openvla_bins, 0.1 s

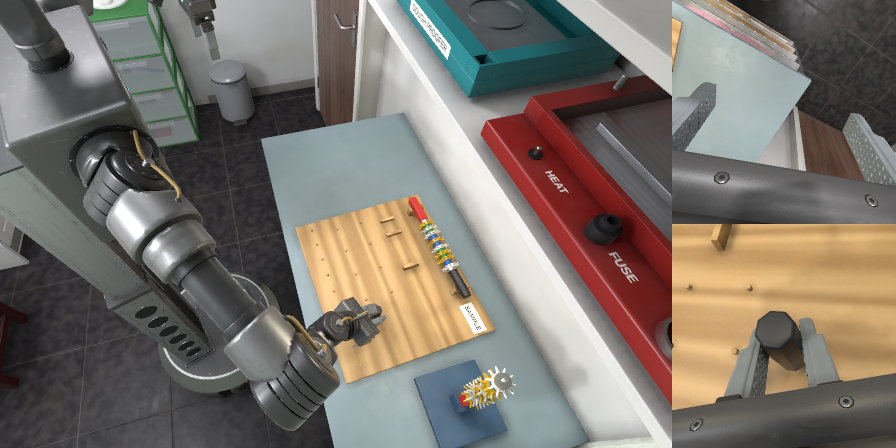R 110 240 991, 62 -1 78, 57 69 -44, 27. L -325 -453 923, -1 55 83, -54 -71 46, 110. Base. Camera 1017, 1 -55 -83

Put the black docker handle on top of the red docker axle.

129 121 116 128 128 129 0 128 128 128 128 128 128 255 128 128 128
